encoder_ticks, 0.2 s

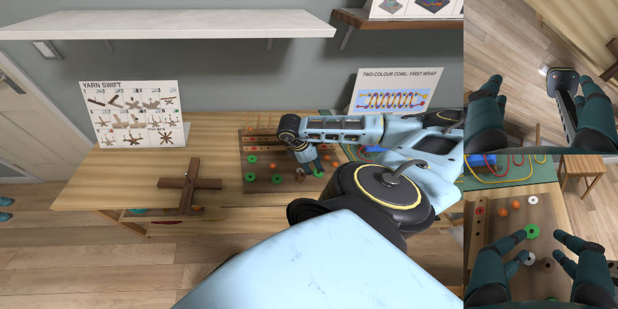R joints 82 103 -106 129 -117 109 71, 200 -505 101, -44 -48 -76, -74 68 1, 39, tips 19 -28 131, 19 27 130, -19 27 130, -19 -27 130. L joints 114 62 -98 98 -77 102 -54, 467 312 283, 0 0 -100, 0 -100 0, 112, tips 19 66 131, 19 -66 131, -19 -66 131, -19 66 131. Torso joints 689. Base. Head -37 51. Camera 113 -46 584, 51 -38 -77, -60 -80 0
2981,3225,845,3521,718,3292,2850,39,19,-28,131,19,27,130,-19,27,130,-19,-27,130,3343,2758,937,3164,1171,3207,1437,112,19,66,131,19,-66,131,-19,-66,131,-19,66,131,689,0,0,2048,1632,2625

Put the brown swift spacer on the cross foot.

2969,3203,844,3568,703,3299,2866,42,19,-29,131,19,29,131,-19,30,131,-19,-30,131,3343,2757,937,3163,1171,3207,1437,112,19,66,131,19,-66,131,-19,-66,131,-19,66,131,689,0,0,2048,1632,2625
